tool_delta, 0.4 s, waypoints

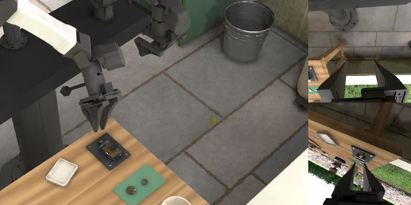R -100 1143 918, 32 65 -68, 68 35 65, 23. L 40 1073 1187, 3 100 0, 66 -1 75, 75. Camera 1195, 4 75 66, 100 -5 0

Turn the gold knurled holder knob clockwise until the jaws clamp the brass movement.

R504504524506500493500 L500500500500500500500
